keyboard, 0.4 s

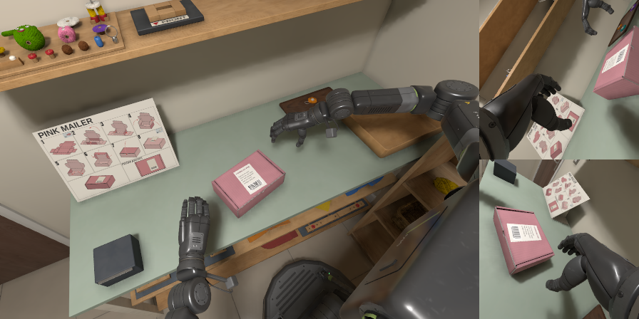R 141 640 551, -17 99 3, -97 -17 17, 76, tips 15 1 124, 21 93 125, 4 92 125, -12 93 122, -28 94 107. L -154 635 269, -33 62 71, -29 65 -70, 69, tips 15 -4 124, 21 -89 126, 4 -89 125, -13 -90 122, -27 -89 109. Base. Camera 1640, -4 80 60, 100 4 0

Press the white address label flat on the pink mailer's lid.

L> a11 r4 s14
